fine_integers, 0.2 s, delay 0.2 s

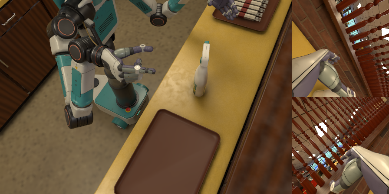R 490 -265 475, 82 57 -2, 56 -81 20, 45, tips 15 3 122, 15 91 122, 7 36 87, -9 31 79, -18 32 71. L 554 201 293, 33 -93 14, -90 -27 35, 93, tips 15 10 122, 21 -103 119, 4 -105 123, -13 -106 119, -28 -102 98. Camera 698 -546 926, -32 35 -88, 86 49 -12
48983,-26546,47500,-19030,-8069,-19795,4550,1517,344,12208,1535,9138,12183,654,3650,8732,-885,3149,7868,-1828,3206,7074,55404,20109,29287,14136,-6559,12601,9310,1496,969,12203,2128,-10342,11905,397,-10491,12290,-1257,-10562,11937,-2837,-10152,9841

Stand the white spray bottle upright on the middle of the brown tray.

52362,-21318,39552,-19914,-8965,-17607,4016,1513,699,12211,1534,8794,12223,654,3650,8632,-885,3149,7768,-1728,3206,7074,55409,20116,29289,14123,-6559,12602,9310,1496,969,12203,2128,-10342,11905,397,-10491,12290,-1258,-10562,11937,-2837,-10152,9841
